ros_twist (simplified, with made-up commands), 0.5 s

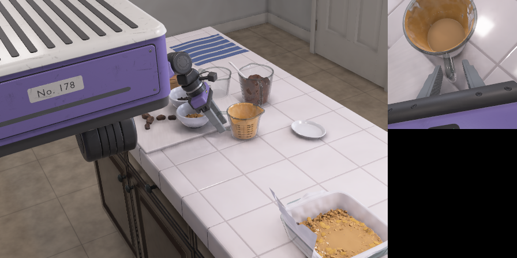R 804 367 38, 42 -28 -86, -56 -83 0, 43. Camera 32 -1047 996, 37 77 -51, 88 -46 -7

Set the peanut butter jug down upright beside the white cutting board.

twist: {linear: {x: -0.009, y: 0.007, z: 0.108}, angular: {x: 0.00, y: 0.00, z: 0.00}}
gripper: {position: 0.055}
